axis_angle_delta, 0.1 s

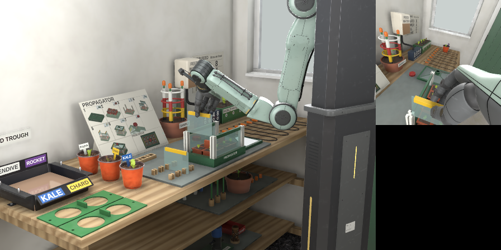R 483 171 235, 40 11 -91, 31 -95 2, 5, tips 19 43 148, 31 67 150, 8 68 150, -13 52 67. Camera -1167 1240 684, 83 -51 -25, -52 -85 -1

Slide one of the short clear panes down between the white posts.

position: 0.0 0.0 -0.7; rotation: 0.59 -0.09 0.80 0.1; gripper: 0.0; thumb: 0.2 1.7 -0.5; index: -0.2 -0.9 -0.3; middle: 0.0 -0.7 -0.3; ring: 0.0 0.0 0.0
